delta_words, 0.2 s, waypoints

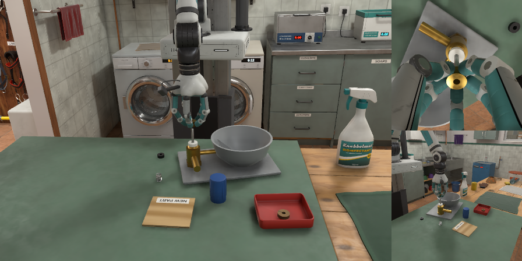R -28 404 963, 0 100 -1, 24 1 97, 21, tips 0 -18 146, 17 -6 146, 11 15 146, -11 15 146, -18 -6 146. Base. Camera 568, -2 41 91, 100 4 0

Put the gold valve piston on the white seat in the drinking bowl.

R down 6 cw 1 close 15t500507497i488503493m494492495r506491495l510505494 B499500500
